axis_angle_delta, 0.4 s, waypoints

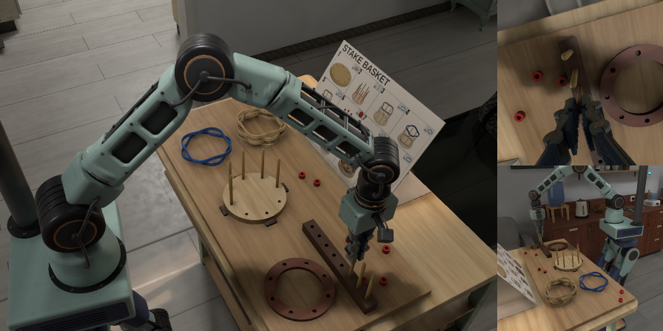R 576 -94 963, 0 1 -100, -98 -19 0, 6. Base. Camera 164 -657 1874, 21 68 -70, 96 -29 0

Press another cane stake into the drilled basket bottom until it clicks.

position: 0.0 0.0 2.6; gripper: 0.0
